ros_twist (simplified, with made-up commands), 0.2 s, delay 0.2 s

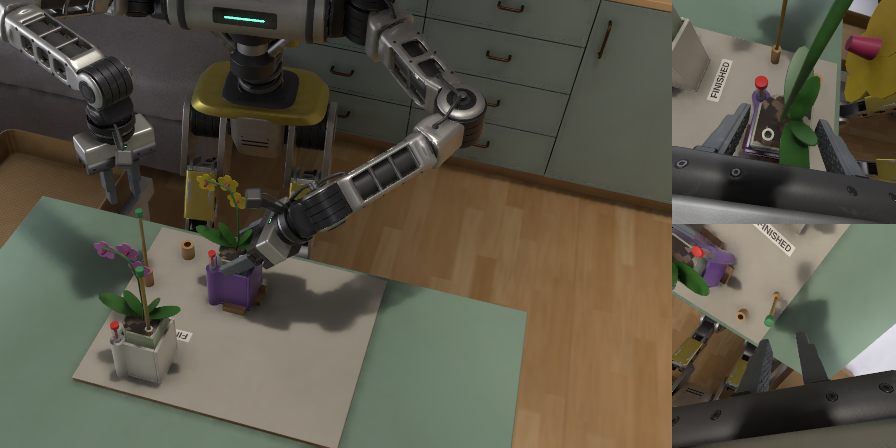R 473 -131 221, 0 0 -100, 66 -75 0, 29. L 476 53 114, -10 -70 -71, -99 15 0, 74. Base. Camera 1406 253 1120, -71 -3 -70, -11 99 7

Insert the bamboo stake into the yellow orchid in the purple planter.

right_twist: {linear: {x: 0.018, y: 0.062, z: 0.001}, angular: {x: 0.00, y: 0.00, z: 0.00}}
right_gripper: {position: 0.029}
left_twist: {linear: {x: 0.020, y: 0.150, z: 0.148}, angular: {x: 0.00, y: 0.00, z: 0.00}}
left_gripper: {position: 0.074}
cmd_vel: {linear: {x: 0.000, y: 0.000}, angular: {z: 0.00}}
